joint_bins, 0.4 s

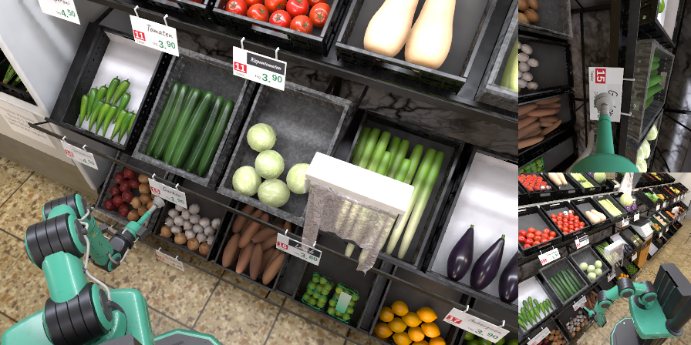R joints -4 68 48 65 48 -77 86, 550 -166 761, 69 -68 -24, 23 -10 97, 40. Torso joints 742. Camera -294 -276 2028, 55 -17 -82, -32 -95 -2

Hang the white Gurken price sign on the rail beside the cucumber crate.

123 61 135 189 131 180 129 255 128
